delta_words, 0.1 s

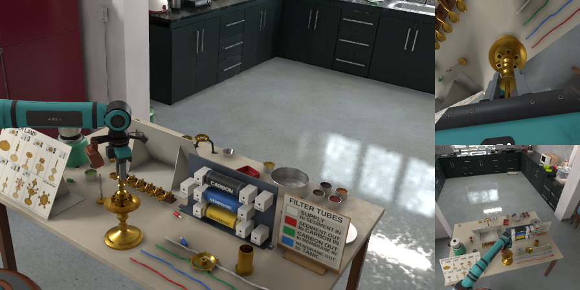R -291 893 1461, 0 100 0, 47 0 -88, 29. Base. Camera 1173, 2 46 89, 100 -5 0

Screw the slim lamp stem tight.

R up 1 open 15 B500500500
